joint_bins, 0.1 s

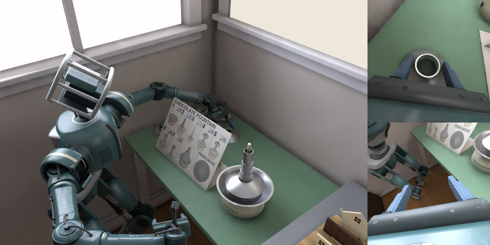R joints 102 57 -102 73 -28 98 -97, 453 -268 245, -35 75 -56, 90 43 2, 85. L joints 52 71 -67 53 -36 50 -82, 549 543 45, 66 -43 -61, -54 -84 0, 63. Torso joints 315. Base. Camera 704 -929 1167, -22 78 -59, 97 25 -3

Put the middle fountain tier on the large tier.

128 128 128 128 128 128 128 197 128 128 128 128 128 128 128 64 128 128 128 128
